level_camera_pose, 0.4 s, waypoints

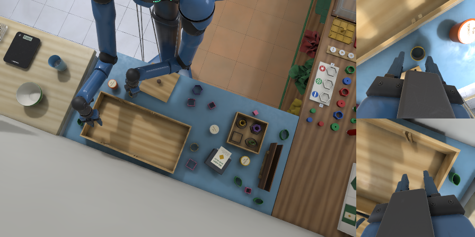R -484 1267 158, 6 94 -34, -99 0 -17, 39. L -285 1300 363, -22 97 -13, -48 1 88, 55. Base. Camera 1371, 0 99 15, 100 0 0
R379817289506594466401500483039 L429825341478597487452501588055 B500500500

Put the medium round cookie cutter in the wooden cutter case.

R355818293512589456404500474039 L427829342477597488453500588055
